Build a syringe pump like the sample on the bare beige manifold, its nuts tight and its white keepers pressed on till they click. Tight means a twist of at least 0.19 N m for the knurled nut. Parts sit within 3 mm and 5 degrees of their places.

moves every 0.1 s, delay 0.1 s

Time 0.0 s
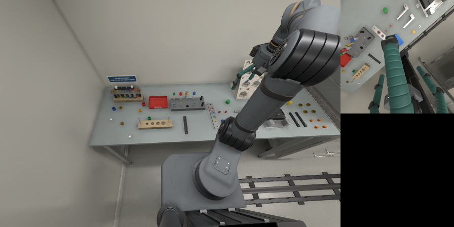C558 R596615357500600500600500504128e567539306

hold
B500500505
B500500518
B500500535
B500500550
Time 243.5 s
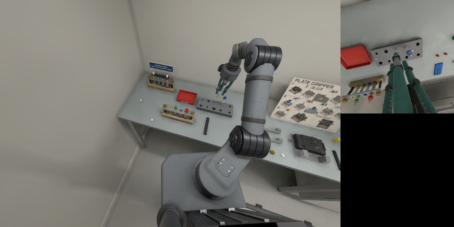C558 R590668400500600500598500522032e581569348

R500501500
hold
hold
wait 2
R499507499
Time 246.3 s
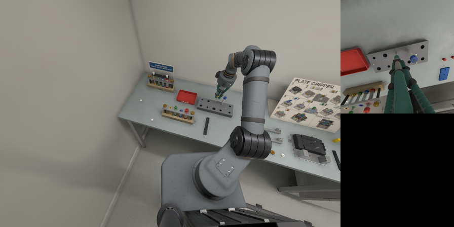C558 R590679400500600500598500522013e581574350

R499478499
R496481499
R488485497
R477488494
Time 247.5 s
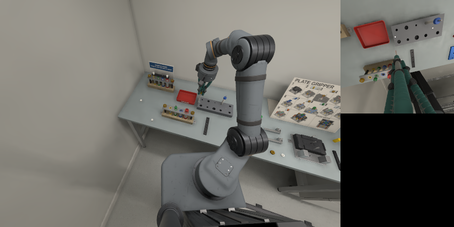C558 R551656389501600501598499521013e561556338

R451484486
R451484486
R450485485
R450487485
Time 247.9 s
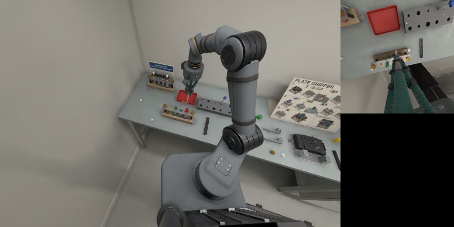C558 R529649383500600500598500521013e551552333

R451491486499500500500
R453498487
R462508490
R474516492
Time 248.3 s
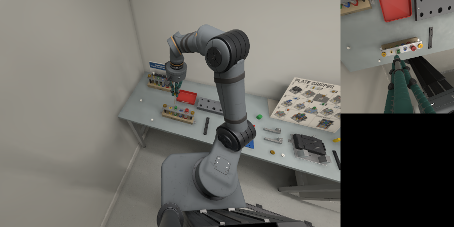C558 R506648377501600500598499521013e537552332

R487516496
R497512499
R500506500
R500502500
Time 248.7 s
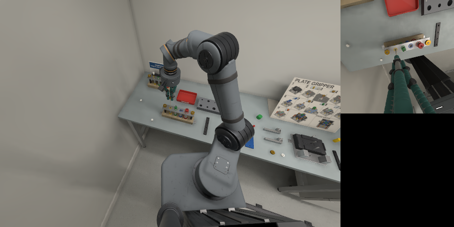C558 R502653376500600500598500521013e534553333

R500501500
R500501500
hold
hold
hold
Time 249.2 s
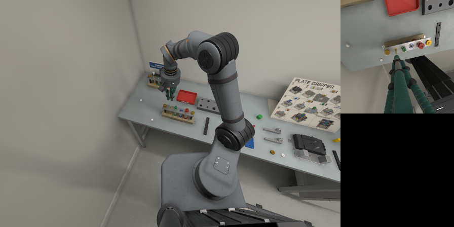C558 R502653376500600500598500521013e534553333

R500501500
hold
R500500500
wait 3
R500502501
R501504502
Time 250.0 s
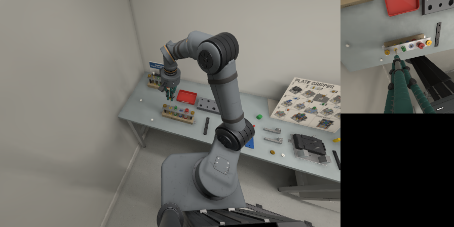C558 R502653376500600500598500521013e534554334

R501505502
R500504501500500501500
R500504500
R500504499
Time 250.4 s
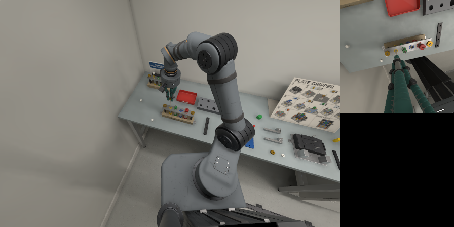C558 R503655377500600500598500521013e534554334

R500505500
R500505500
R500505500
R500505500
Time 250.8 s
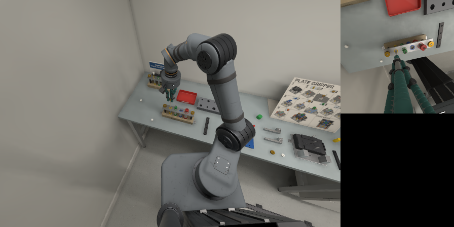C558 R503657377499600500598501521013e533555335

hold
hold
R500500500
hold
R500502500
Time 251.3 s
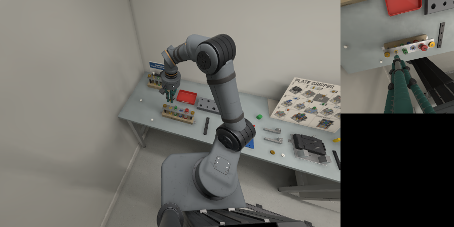C558 R503659377499600500598501521013e533555335

R500509500
R500517500
R500523500
R500527500e497516507
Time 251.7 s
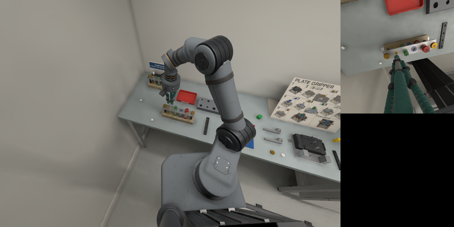C558 R503666376500600499598500521013e532558337

R500526500e498516506
R500521500e496510506
R500513500e497505504
R499507500500500500514e499503501
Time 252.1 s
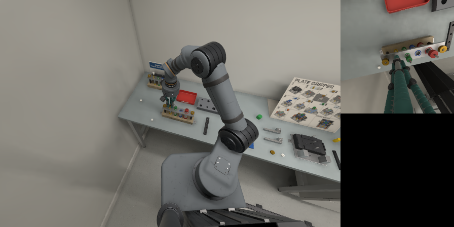C558 R503675376499600500598501521013e530563340

R500502500500500500508
hold
hold
hold
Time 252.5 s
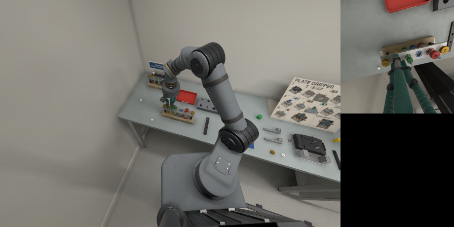C558 R503675376499600500598501521022e530564340

hold
hold
R500491500
R500481500
R500478499
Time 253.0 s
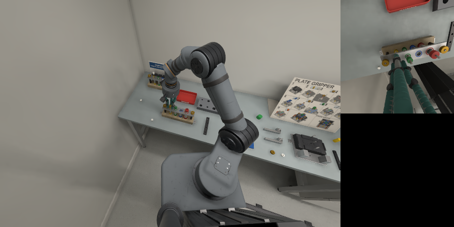C558 R503673376499600500598501521022e531562339

R501478500
R505479502
R512481503500500499515
R526485505
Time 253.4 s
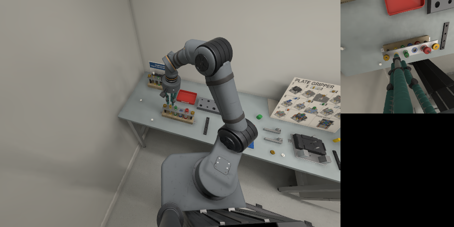C558 R504663377499600500598501522022e534557336

R540489508
R548495510
R551500511
R551503511
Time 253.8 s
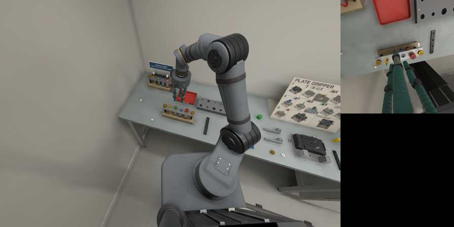C558 R519659380500600500598500521037e543555335

R551504511
R551504511
R551504512
R551505511
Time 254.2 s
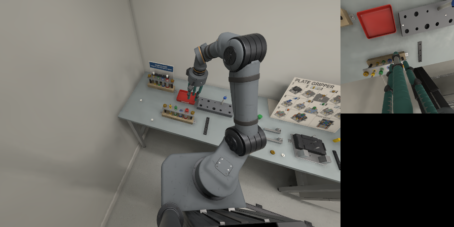C558 R545661385499600500598501522037e558555337

R551505511
R551504511
R551504511e528510504
R551504511
